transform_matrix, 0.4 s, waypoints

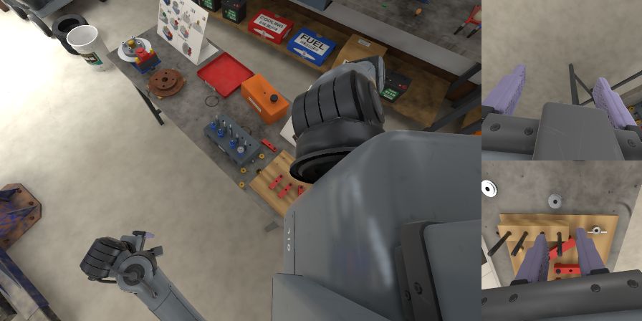R -167 -245 143, 0 1 -100, 48 88 1, 38. L 463 -8 302, 0 0 -100, 0 -100 0, 94. Base. Head -85 68. Camera 165 -57 1021, 3 -37 -93, -100 -9 0
right matrix: -0.879 0.477 0.001 -0.167 0.477 0.879 0.007 -0.245 0.003 0.007 -1.000 0.143; gripper: 0.038
left matrix: 1.000 0.000 -0.001 0.463 0.000 -1.000 0.000 -0.008 -0.001 0.000 -1.000 0.302; gripper: 0.094
base: 0.000 0.000 0.000
head: -1.484 1.186

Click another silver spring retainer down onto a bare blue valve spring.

right matrix: -0.853 0.523 -0.002 -0.194 0.523 0.853 0.004 -0.240 0.004 0.002 -1.000 0.038
left matrix: 1.000 0.000 0.000 0.463 0.000 -1.000 0.000 -0.008 0.000 0.000 -1.000 0.302
